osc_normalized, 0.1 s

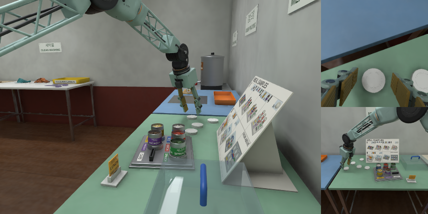R 1010 585 909, 35 21 -91, 51 -86 0, 76. Base. Camera 493 -476 1205, 29 93 -23, 95 -30 -2

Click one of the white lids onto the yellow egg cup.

[-0.001, 0.000, -0.048, 0.000, 0.000, 0.000, 0.14, 0.000, 0.000, 0.000]
